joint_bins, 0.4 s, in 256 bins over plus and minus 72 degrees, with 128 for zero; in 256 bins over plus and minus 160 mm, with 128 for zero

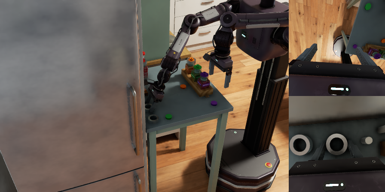R joints 85 3 -122 45 -47 -3 -34, 709 -89 888, 43 -5 -90, -11 -99 0, 62. L joints 145 33 -134 100 -75 41 145, 488 217 1194, 0 0 -100, 0 -100 0, 110. Torso joints 801. Base. Camera 1314 1222 2058, -32 -73 -60, -91 42 -3

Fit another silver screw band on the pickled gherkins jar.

129 129 128 129 128 128 128 108 128 128 128 128 128 128 128 255 128 128 128 128
